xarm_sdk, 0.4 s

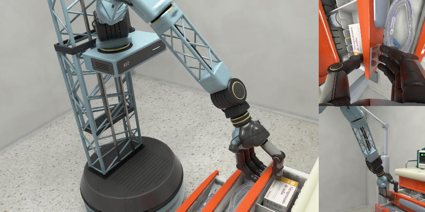R 846 -161 784, 53 -5 -85, -84 9 -53, 38, tips 0 -32 175, 30 29 177, 0 29 177, -30 29 177. Camera 1072 -888 1479, -57 64 -51, 78 61 -10
arm.set_servo_cartesian([845.6, -160.8, 783.9, -147.7, 0.2, -95.9])
arm.set_gripper_position(214)
arm.move_thumb(0.0, -32.4, 175.4)
arm.move_index(30.3, 29.3, 177.1)
arm.move_middle(0.0, 29.3, 177.2)
arm.move_ring(-30.3, 29.4, 177.2)

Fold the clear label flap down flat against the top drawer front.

arm.set_servo_cartesian([843.3, -160.7, 816.3, -147.7, 0.2, -95.9])
arm.set_gripper_position(370)
arm.move_thumb(0.0, -47.5, 176.0)
arm.move_index(30.3, 45.0, 177.8)
arm.move_middle(0.0, 45.2, 177.9)
arm.move_ring(-30.3, 45.1, 177.9)
